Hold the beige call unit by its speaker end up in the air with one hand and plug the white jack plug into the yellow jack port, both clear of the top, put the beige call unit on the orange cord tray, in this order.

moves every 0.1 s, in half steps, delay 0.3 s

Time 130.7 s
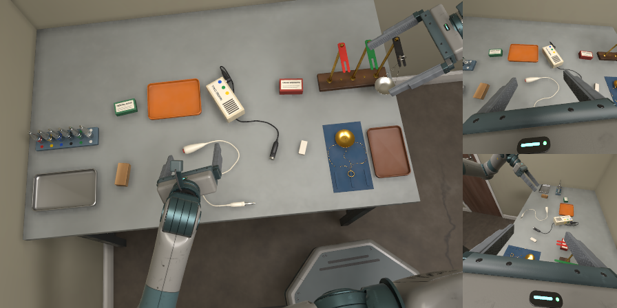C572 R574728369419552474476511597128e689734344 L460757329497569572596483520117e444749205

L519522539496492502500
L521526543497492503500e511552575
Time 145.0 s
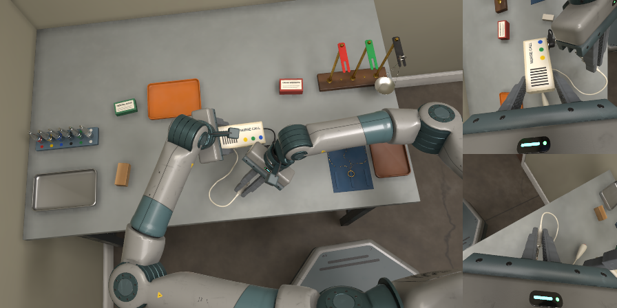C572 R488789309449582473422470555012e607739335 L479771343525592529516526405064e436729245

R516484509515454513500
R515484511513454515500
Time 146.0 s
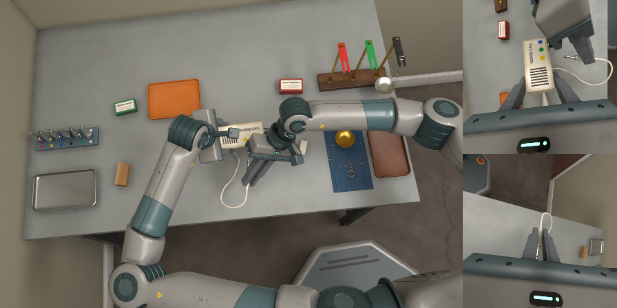C572 R493783313456579458415448492012e608736336 L479771343525592529516526405064e436729245

R505488521505484507500
R502490518
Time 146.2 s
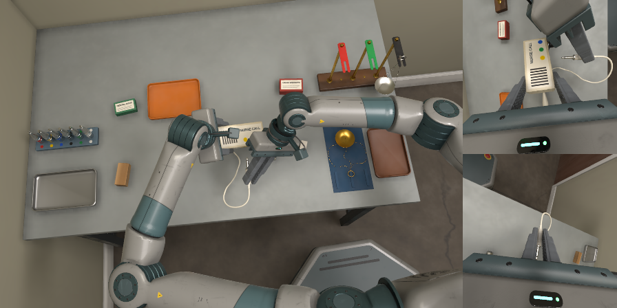C572 R494782314458579455419445480012e607736336 L479771343525592529516526405064e436729245

hold
R502496504
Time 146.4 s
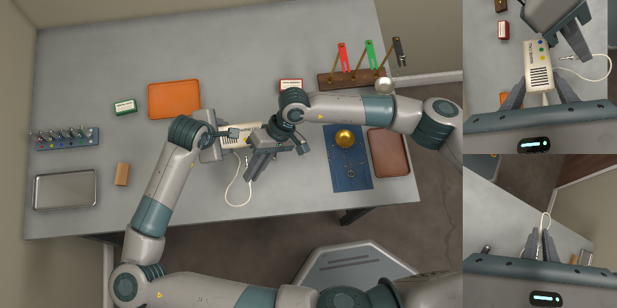C572 R494781316459578453422443474012e607735336 L479771343525592529516526405064e436729245

hold
hold
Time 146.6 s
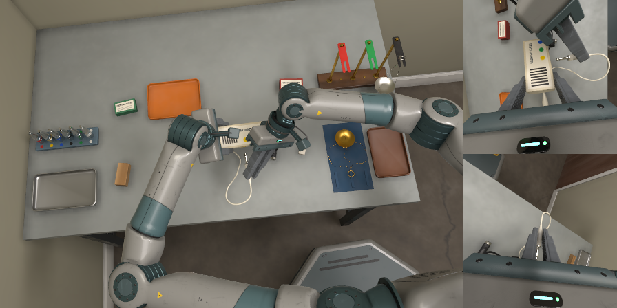C572 R494781318459578453423443472012e606734336 L479771343525592529516526405064e436729245

hold
hold
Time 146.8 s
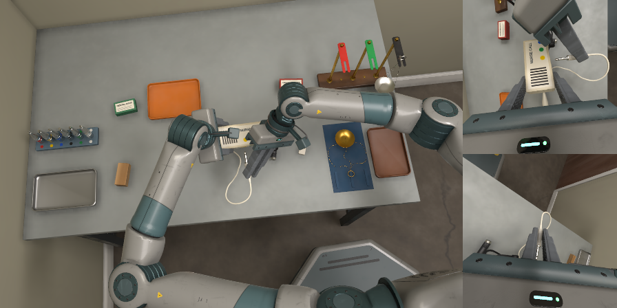C572 R494781318459578453423443472012e606734336 L479771343525592529516526405064e436729245

hold
R504496501
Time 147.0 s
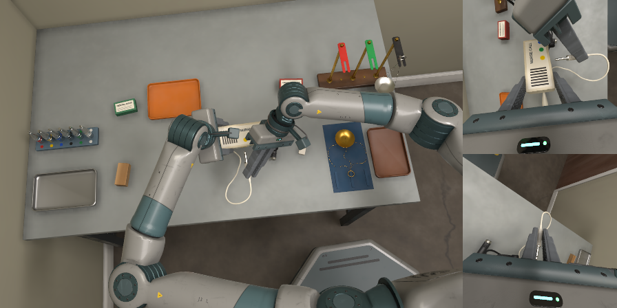C572 R494781318459578453423443472012e606734336 L479771343525592529516526405064e436729245

R506494505503498500500
R505492510
R502492513
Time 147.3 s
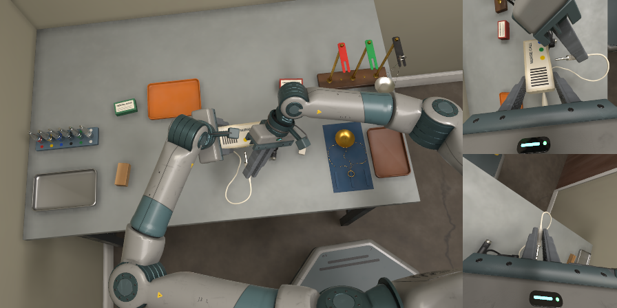C572 R494781318459578453423443472012e606734336 L479771343525592529516526405064e436729245

R499494513
R499494513
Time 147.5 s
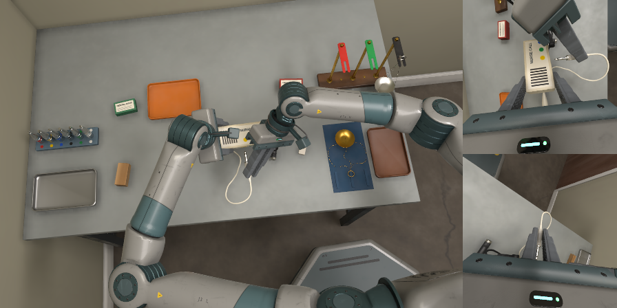C572 R494780319459578453423443471012e606734336 L479771343525592529516526405064e436729245

R501494511501498501500
R501494511
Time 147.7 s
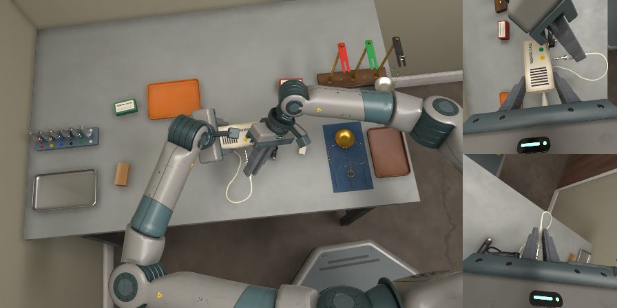C572 R494780320460579453423443470012e605733336 L479771343525592529516526405064e436729245

R501492511500498500500
R501492511497500500500 L503496497500502500500
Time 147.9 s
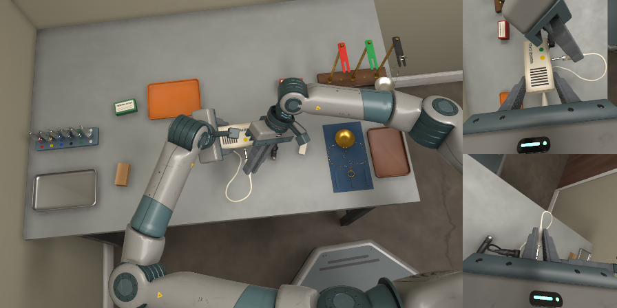C572 R494780321460579453423443470012e605732336 L479771343525592529516526405064e436729245

R499494510500504500500
R499496510504504501500 L503496497
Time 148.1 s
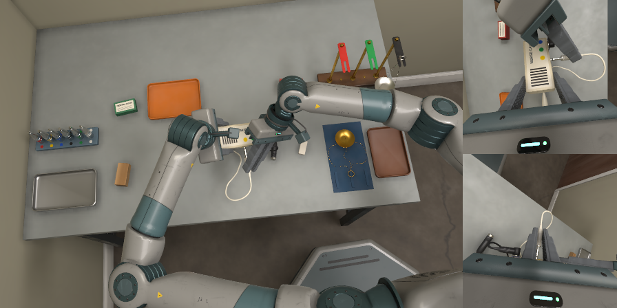C572 R494780322460579453423443470012e604732336 L479771343525592529517526405064e436729245

R501496514506502503500 L504498496499502499500
R504496514503498500500 L505498494
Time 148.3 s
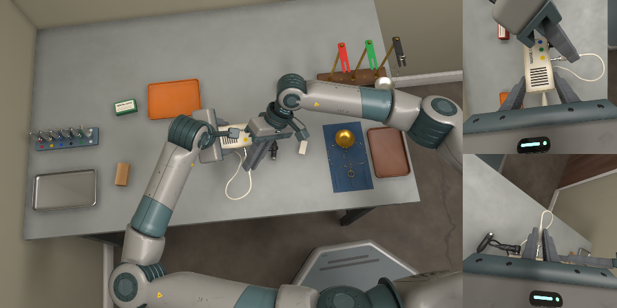C572 R494779323460579453424443470012e604731335 L479771343525592529516526405064e436729245

R502494515500500500500 L505498491497504500500
R499494516500504500500 L505498491497506500500
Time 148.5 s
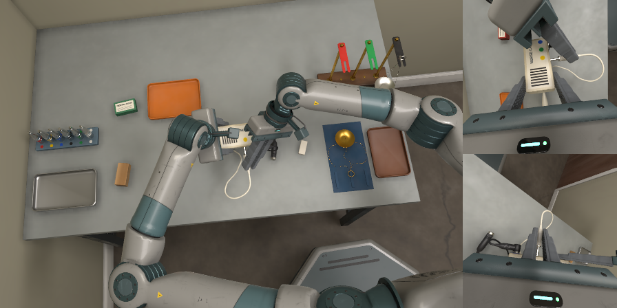C572 R493779324460579453423443470012e604731336 L479771343525592529516526405064e436729245

R498496514503504503500 L507498490
R502498515507502501500 L508498488496508499500
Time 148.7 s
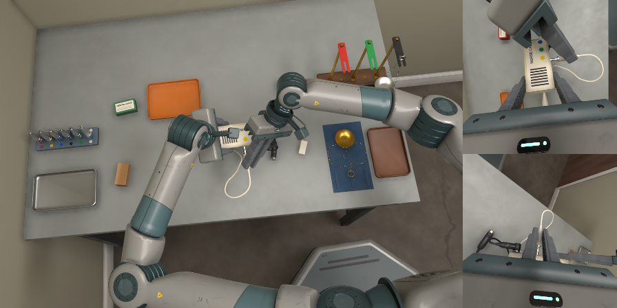C572 R493779325460579454424443469012e604731336 L479771343525592530516526405064e436729245

R504496514504500501500 L509500487
R504496514500500500500 L509500484493510499500
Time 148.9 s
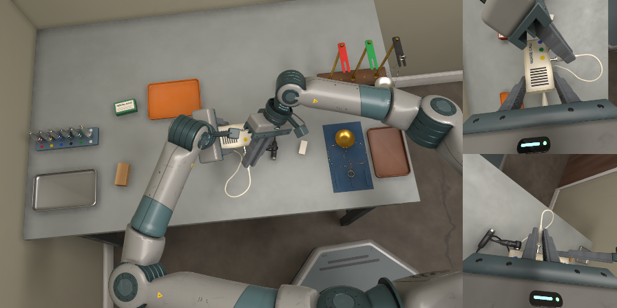C572 R493779326460579453423443470012e603730335 L479771343525592530516526405064e436729245

R501496517503504503500 L510502482
R499498518507506504500 L509502481490512499500
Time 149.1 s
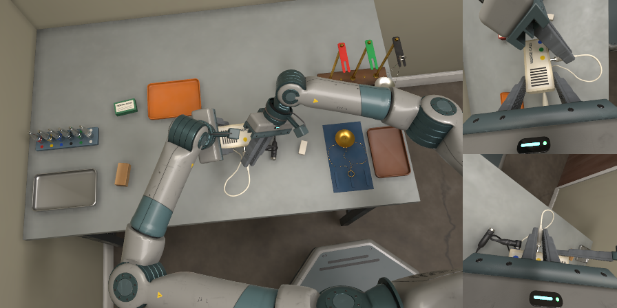C572 R493779326459579454423443470012e603730335 L479771343524592530516527405064e436729245

R502498521509504502500 L512504481490514499500
R504496522507500501500 L512504478
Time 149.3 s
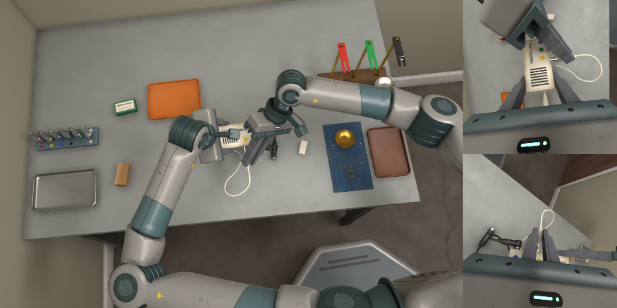C572 R493779326460579454424443470012e603730335 L479771343524592531516527405064e436729245

R503494524503502500500 L510504480
R498492523503506500500 L506502481489508498500
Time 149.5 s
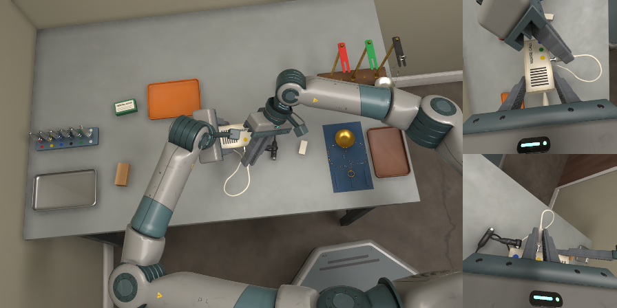C572 R493779326459579454424443470012e603730335 L479771343524592530514527405064e436729245

R500494524504504501500 L506500484
R501494523509500502500 L506500487493506499500
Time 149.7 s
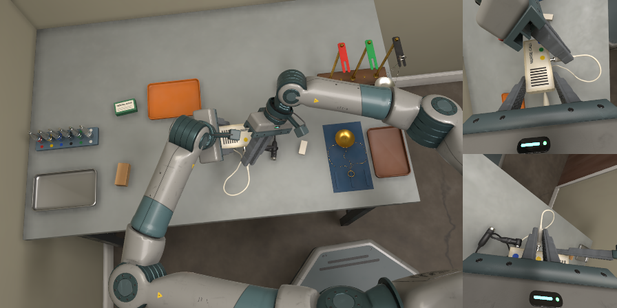C572 R493779327459579455424443470012e603730336 L480771343524592530513528405064e436729245

R504494522504500501500 L506500487493504499500
R504492520501500501500
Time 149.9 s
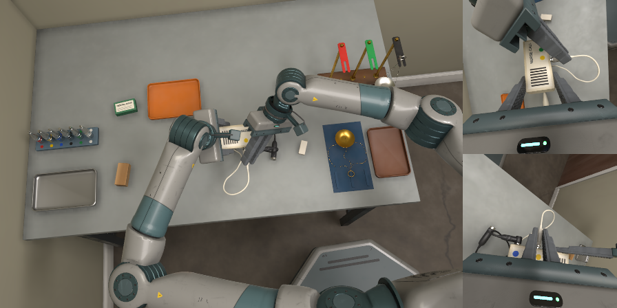C572 R492778328459579454423443470012e602730335 L480771342525592529513527404064e436729245

R502492518501502501500
R502494515504504501500 L506502484491506498500
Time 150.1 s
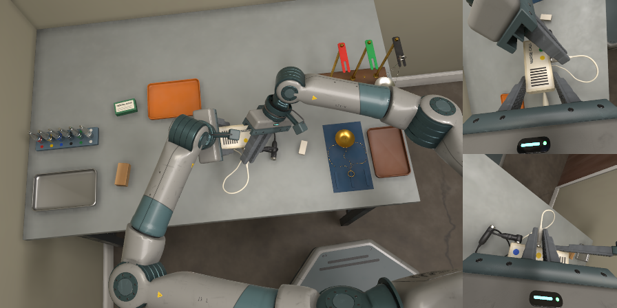C572 R492778328459579454423443470012e602729335 L479771343525592529513527404064e436729245

R502496510503504500500 L505500488494504497500
R503494503 L505498491496500499500
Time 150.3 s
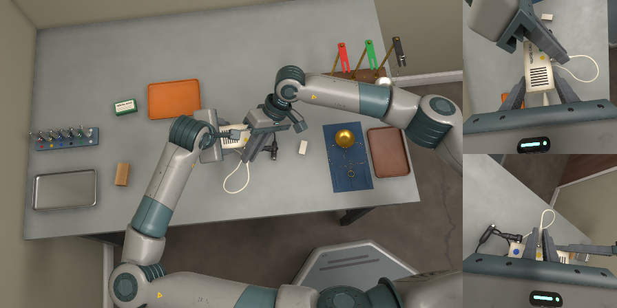C572 R492778329460579454424443469012e601729335 L479771343524592530514527405064e436729245

R504494498500502500500 L503498494497498497500
R505494494 L500496497497496497500
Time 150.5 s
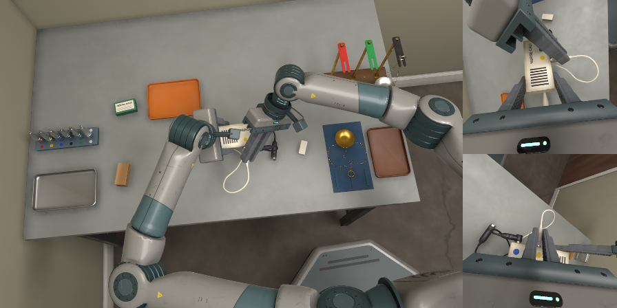C572 R492778329460579453424443469012e601729335 L479771343525592530514527405064e436729245

R504496496499502501500
hold
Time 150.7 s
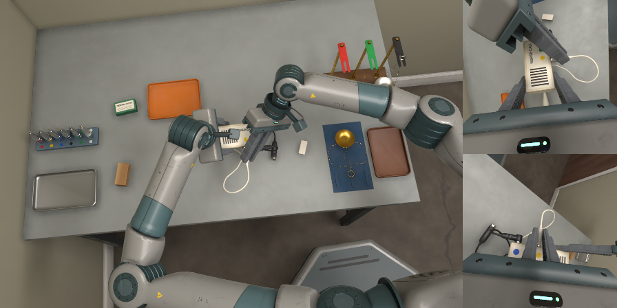C572 R492778329460579453424443469012e601729335 L479771343525592530515527405064e436729245

hold
L501496499
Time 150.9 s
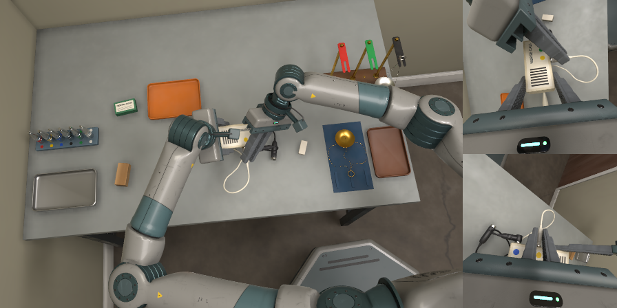C572 R492778329460579453423443470012e601729335 L479771343525592530515526405064e436729245

R504498498
hold
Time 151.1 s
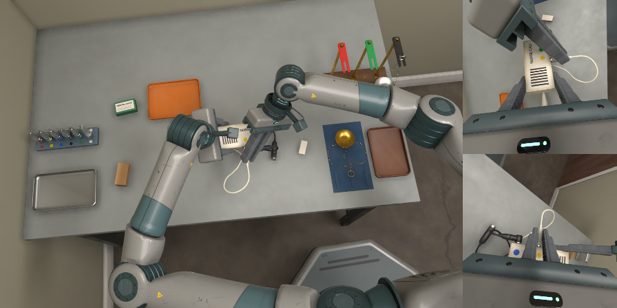C572 R492778329460579453424443470012e601729335 L479771343526592529516525405064e436729245

hold
R503498497500500500518
hold
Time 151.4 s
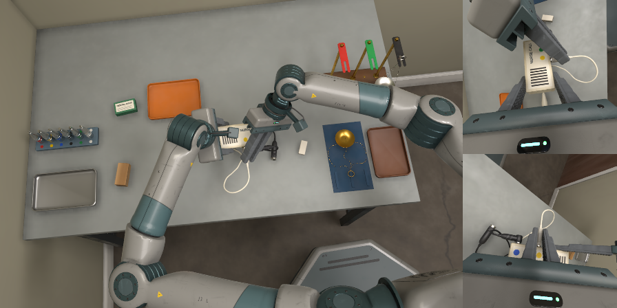C572 R492778329460578453424443470012e601729335 L479771343526592529516525405064e436729245

L503496497
hold
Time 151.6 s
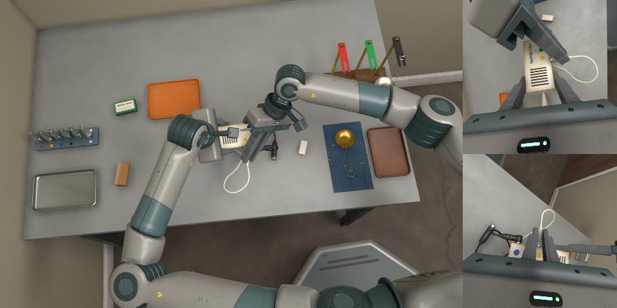C572 R492778329460578453424443470012e601729335 L479771343525592529516525405064e436729245

R504496498
R506494500
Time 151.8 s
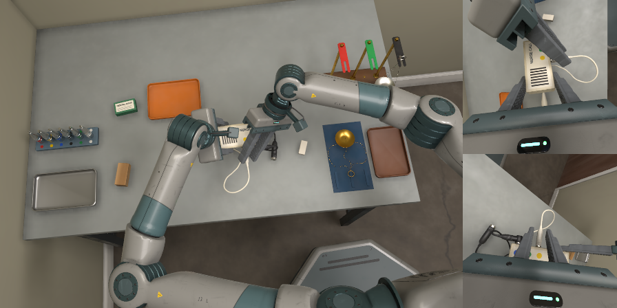C572 R492778329460578453424443470030e601729335 L479771343525592529517525405064e436729245

R508490500
R513484498
R520476499 L503496500
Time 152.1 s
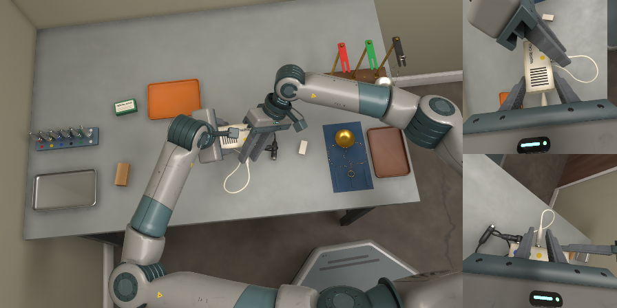C572 R493778329460578453424443470030e601729335 L479771343525592529517525405064e436729245

R530470497 L498498509500496500500
R538466494500502500505 L491500524500490497500
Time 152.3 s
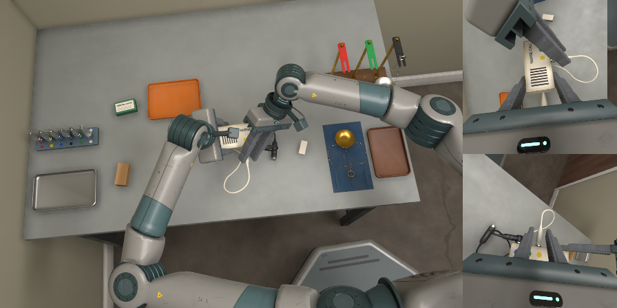C572 R493777329460579453424443470030e602729335 L479771343525592529517525405064e436729245

R549464485 L478502551500480494500
R557464479500502500506 L468506577500470492500
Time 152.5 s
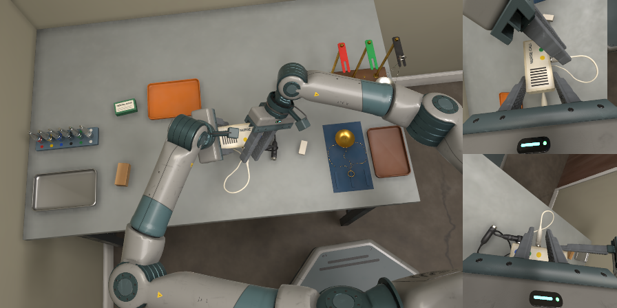C572 R494775329460579453424443470030e603728336 L479771343525592529517525405064e436729245

R567468471 L458508597498462490500
R570474464499500499505 L453510608499456489500
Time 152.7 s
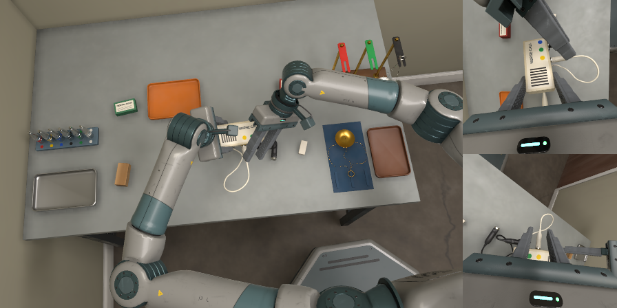C572 R497773328459579453423443470035e606728338 L478771345525592530519525405064e436730246

R572478460 L449510610499452489500
R570482458499500499503 L450512609499450489500
